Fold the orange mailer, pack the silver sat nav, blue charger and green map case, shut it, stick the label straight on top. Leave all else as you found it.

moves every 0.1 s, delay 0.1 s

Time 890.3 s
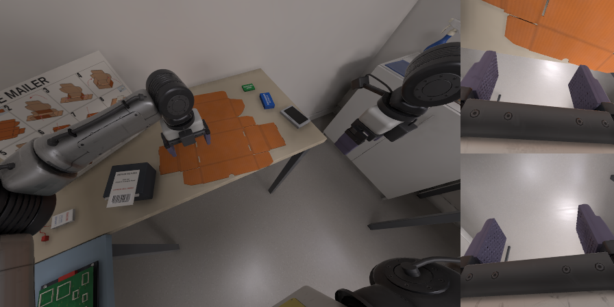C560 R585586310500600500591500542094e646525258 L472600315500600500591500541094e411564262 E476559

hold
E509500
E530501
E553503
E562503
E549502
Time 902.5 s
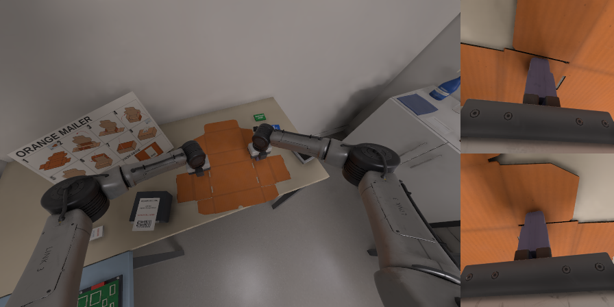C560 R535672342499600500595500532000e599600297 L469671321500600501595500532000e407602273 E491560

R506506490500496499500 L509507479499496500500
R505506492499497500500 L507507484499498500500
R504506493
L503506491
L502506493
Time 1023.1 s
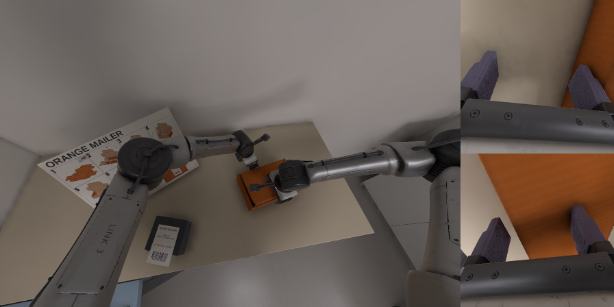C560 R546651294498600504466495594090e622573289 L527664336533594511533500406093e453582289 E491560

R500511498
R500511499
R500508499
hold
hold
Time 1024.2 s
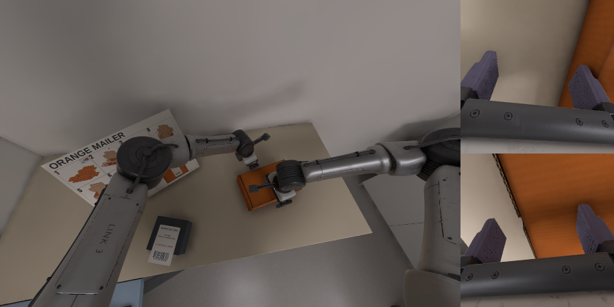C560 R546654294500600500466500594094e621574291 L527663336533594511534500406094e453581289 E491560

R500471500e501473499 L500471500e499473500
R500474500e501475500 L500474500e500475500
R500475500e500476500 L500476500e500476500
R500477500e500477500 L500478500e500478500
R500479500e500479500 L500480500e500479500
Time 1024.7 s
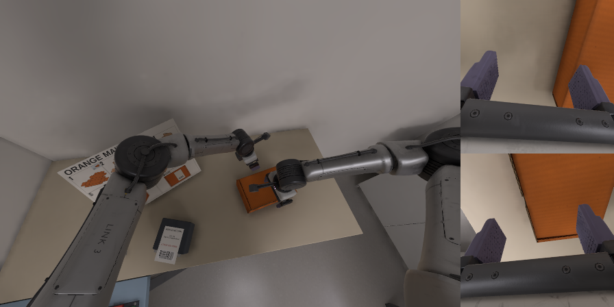C560 R546653294500600500466500594094e621574290 L527662336533594511534500406094e453580289 E491560

R500482500e500482500 L500482500e500482500
R500482500e500482500 L500482499e500482500
R500481500e500480500 L500480500e500481500
R500478500e500478500 L500478500e500478500
R500479500e500478500 L500479500e501478500
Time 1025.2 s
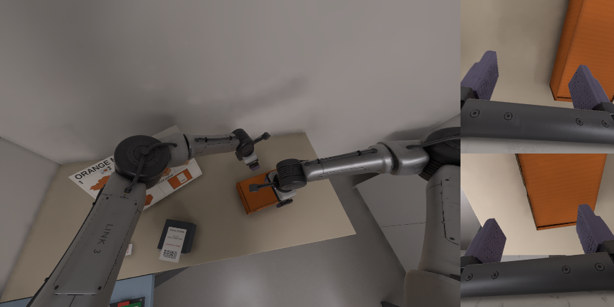C560 R546653294500600500466500594094e621574290 L527662336533594511533500406094e453580289 E491560

R500478500e500478500 L500479500e501478500
R500479500e500478500 L500479500e500479500
R500479500e500479500 L500479500e500479500
R500481500e500480500 L500481500e501480500
R500485500e499482501 L500485500e502484499
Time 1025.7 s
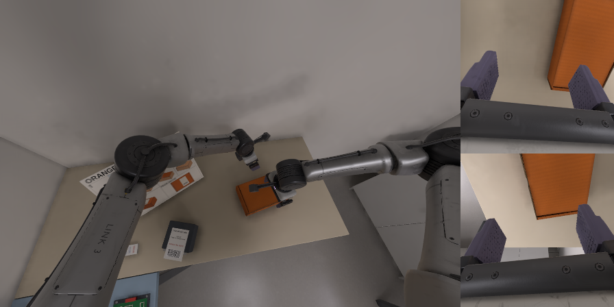C560 R546653294500600500466500594094e621574290 L527662336533594511533500406094e453580289 E491560

R500492500 L500492500e500491499
L500497500e501496500
hold
hold
hold
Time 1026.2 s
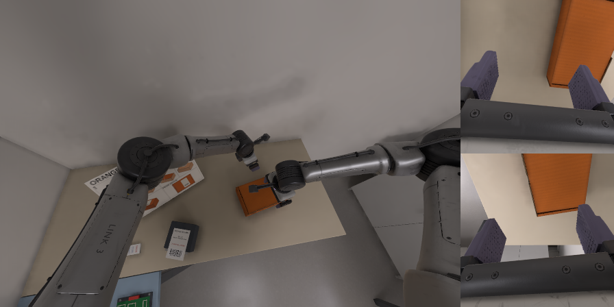C560 R546655294500600500466500594094e620575291 L527664336533594511533500406094e454581289 E491560

hold
B499500497
B496500487
B492500473
B487500457
B483499444
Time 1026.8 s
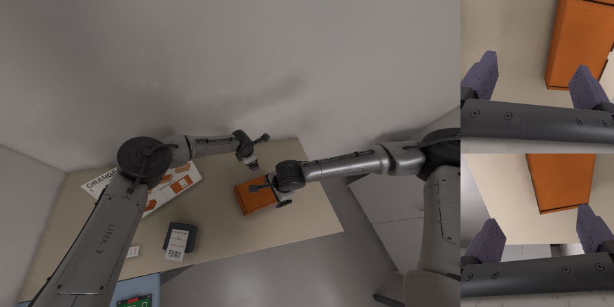C560 R546655294500600500466500594094e622575288 L527664336533594511533500406094e455581289 E491560

B480498434
L501500499 B479498428
B478497426
B479495427
B480494431
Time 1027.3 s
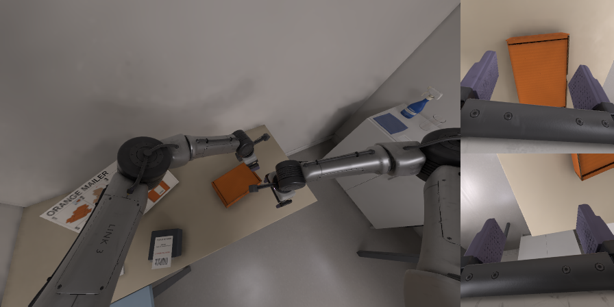C560 R546655294500600500466500594094e624575287 L527664336532594511533500406094e457581289 E491560

B483494439
B486494450
B490496464
B495498479
hold
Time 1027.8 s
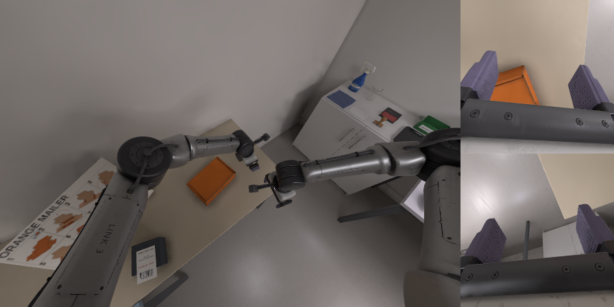C560 R546655294500600500466500594094e621575290 L528664336533594511533500406094e454581289 E491560

hold
hold
hold
hold
hold
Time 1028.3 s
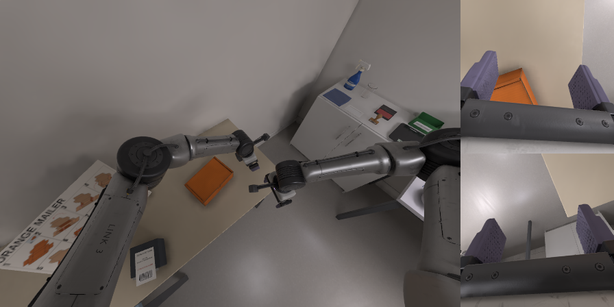C560 R546655294500600500466500594094e620575291 L527664336533594511533500406094e453581289 E491560

hold
R495502505501499500460 L495501494501500501460
R489505511501497501460 L489503487503499502460
R478510520502495502460 L479505477506499504460e482483502
R471513527503494502500 L472507468508498505500e470487500
